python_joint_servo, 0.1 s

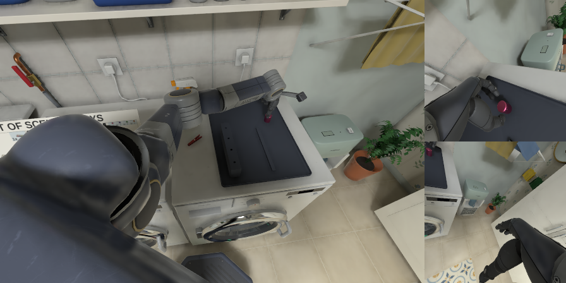R joints 95 49 -57 131 62 -102 11, 344 -343 204, 0 0 -100, 100 0 0, 96, tips 15 -12 123, 21 106 124, 4 106 125, -13 107 122, -28 104 102. L joints 24 71 -78 45 44 -56 43, 722 232 63, 0 0 -100, -97 -24 0, 42, tips 15 -18 124, 24 -75 125, 6 -75 125, -10 -40 66, -21 -39 59. Torso joints 619. Base. Head 39 52. Camera 92 47 623, 48 39 -79, 63 -78 0
right.servo_j([1.662, 0.864, -0.997, 2.295, 1.082, -1.772, 0.187])
right.gripper.move(0.096)
right.move_thumb(0.015, -0.012, 0.123)
right.move_index(0.021, 0.106, 0.124)
right.move_middle(0.004, 0.106, 0.125)
right.move_ring(-0.013, 0.107, 0.122)
right.move_little(-0.028, 0.104, 0.102)
left.servo_j([0.414, 1.244, -1.356, 0.790, 0.766, -0.974, 0.748])
left.gripper.move(0.042)
left.move_thumb(0.015, -0.018, 0.124)
left.move_index(0.024, -0.075, 0.125)
left.move_middle(0.006, -0.075, 0.125)
left.move_ring(-0.010, -0.040, 0.066)
left.move_little(-0.021, -0.039, 0.059)
torso.move(0.619)
base.move(0.000, 0.000, 0.000)
head.move(0.681, 0.906)

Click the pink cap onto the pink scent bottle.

left.servo_j([0.403, 1.232, -1.390, 0.761, 0.774, -0.932, 0.762])
